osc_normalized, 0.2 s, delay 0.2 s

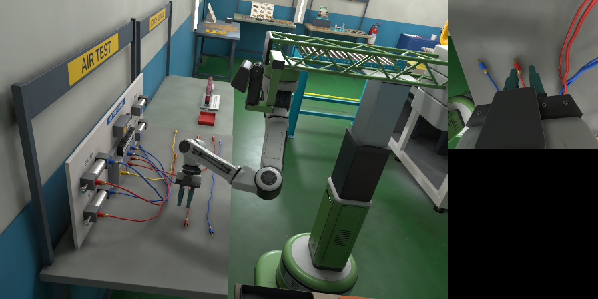R 646 246 83, 7 49 -87, 99 -12 1, 26. Base. Camera 545 1331 953, -2 -87 -49, -99 -4 12

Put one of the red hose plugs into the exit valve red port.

[-0.021, 0.020, -0.059, 0.000, 0.012, 0.061, 0.45, 0.000, 0.000, 0.000]
